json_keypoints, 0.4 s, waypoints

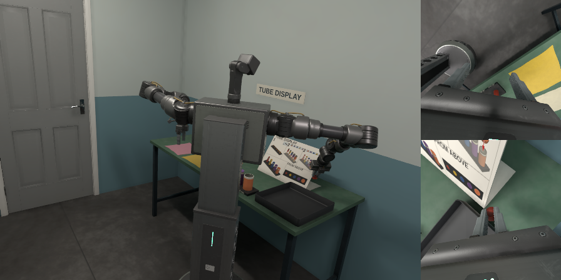R 436 -491 941, 48 12 -87, 24 -97 0, 14. L 431 400 1032, 0 0 -100, 100 1 0, 88. Base. Camera -1347 -239 1636, 93 23 -30, 26 -96 7
{"right": {"points": [377.5, -505.9, 1045.2, 431.4, -474.5, 941.3, 439.8, -507.9, 941.3]}, "left": {"points": [430.6, 400.3, 1151.7, 484.8, 400.3, 1031.7, 376.4, 399.7, 1031.7]}, "base": [0.0, 0.0, 0.000]}

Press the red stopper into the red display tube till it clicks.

{"right": {"points": [399.3, -341.9, 1060.9, 445.7, -311.5, 953.6, 454.6, -337.9, 953.6]}, "left": {"points": [430.8, 400.5, 1151.5, 485.0, 400.5, 1031.5, 376.6, 399.9, 1031.5]}}
